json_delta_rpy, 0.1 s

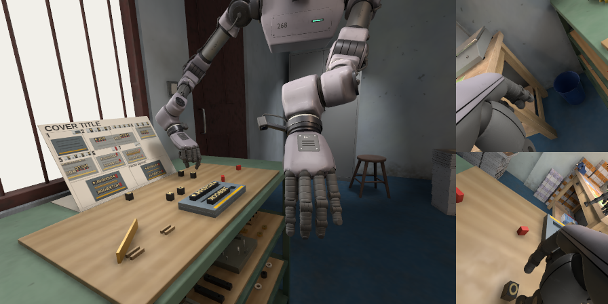R 222 -417 66, 0 0 -100, 42 91 0, 17, tips 15 24 124, 22 69 125, 5 43 74, -11 40 66, -27 38 59. L 621 -39 105, 0 0 -100, -100 0 0, 96, tips 15 12 123, 26 -105 124, 5 -106 125, -16 -106 122, -40 -102 103. Base. Camera 990 -59 292, -95 -25 -21, -24 97 -5

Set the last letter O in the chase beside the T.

{}
